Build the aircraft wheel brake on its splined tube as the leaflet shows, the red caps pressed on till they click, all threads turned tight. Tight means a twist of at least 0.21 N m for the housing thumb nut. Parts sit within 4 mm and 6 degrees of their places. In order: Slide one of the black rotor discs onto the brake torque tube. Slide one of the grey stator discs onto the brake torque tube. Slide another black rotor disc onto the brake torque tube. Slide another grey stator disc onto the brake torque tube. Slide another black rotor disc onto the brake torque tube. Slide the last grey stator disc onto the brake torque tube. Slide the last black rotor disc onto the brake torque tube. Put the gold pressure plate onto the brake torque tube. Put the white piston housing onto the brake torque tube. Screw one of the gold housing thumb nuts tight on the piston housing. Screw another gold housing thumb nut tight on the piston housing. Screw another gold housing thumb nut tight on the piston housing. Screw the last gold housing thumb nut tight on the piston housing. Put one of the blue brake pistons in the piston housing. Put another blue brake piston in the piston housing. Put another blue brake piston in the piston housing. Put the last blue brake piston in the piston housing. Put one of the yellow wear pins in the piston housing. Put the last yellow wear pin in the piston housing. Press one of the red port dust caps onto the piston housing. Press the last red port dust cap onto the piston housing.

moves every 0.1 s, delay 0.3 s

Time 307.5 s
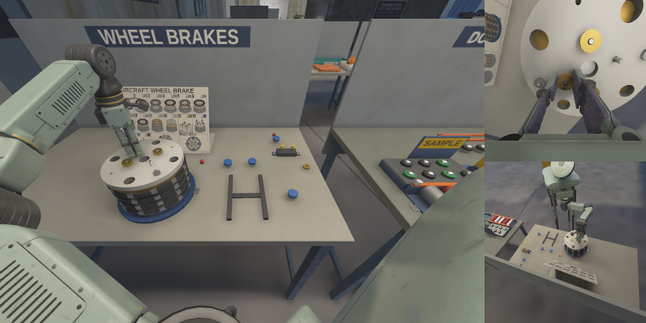C540 R412582365500600500538500407027e413550280 E466540

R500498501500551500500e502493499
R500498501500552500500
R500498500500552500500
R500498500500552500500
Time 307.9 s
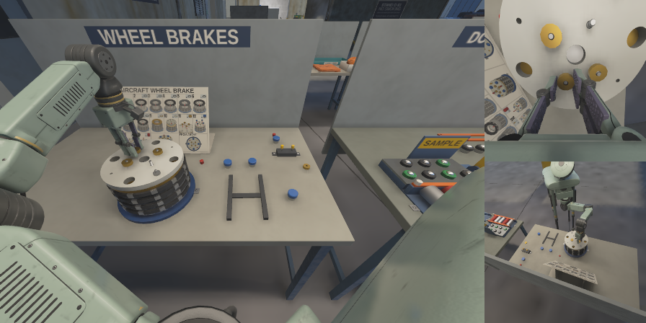C540 R412582365500600500463500407027e412552281 E466540

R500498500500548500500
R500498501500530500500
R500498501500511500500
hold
